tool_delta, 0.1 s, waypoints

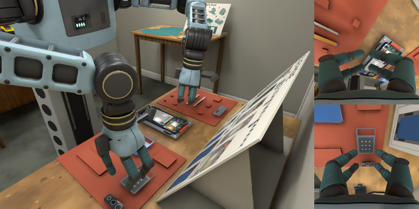R -71 341 290, 0 100 0, 75 0 -66, 39, tips 19 -28 131, 19 27 131, -19 27 131, -19 -28 131. L 88 353 588, -14 99 -8, -14 -10 -99, 7, tips 19 12 109, 19 -11 109, -19 -11 109, -19 12 109. Base. Camera 405, -1 51 86, 100 2 0

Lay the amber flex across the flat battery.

R500500500500500500499t500500500i500500500m500500500r500500500 L530416491498506430501t500499500i500499500m500500500r500500500 B501501500
